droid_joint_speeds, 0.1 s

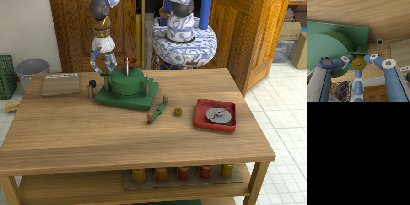R joints 41 40 -3 75 3 66 87, 463 -374 123, 0 2 -100, -67 -74 -1, 27, tips 0 -22 146, 19 10 146, -18 10 147. Torso joints 522. Base. Camera 1572 -288 761, -80 8 -59, 9 100 2

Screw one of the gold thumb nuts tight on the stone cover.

[-0.17, 0.02, -0.26, 0.01, 0.14, -0.01, 2.12, 0.92, 0.000, 0.000, 0.000, 0.000, 0.000, 0.000, -0.006, 0.013, 0.004, 0.003, 0.000, 0.000, 0.00]
